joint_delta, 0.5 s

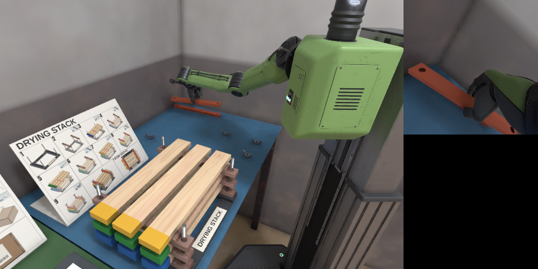R joints 25 53 57 -94 85, 379 -705 93, -12 -12 -99, -40 -90 16, 26, tips 16 26 124, 23 67 125, 7 67 125, -10 42 56. Torso joints 709. Base. Camera 390 588 609, -4 -87 -50, -100 3 3

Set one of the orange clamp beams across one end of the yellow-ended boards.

R287563709547528485t502521494i499490497m499490496r500500500 B500500500
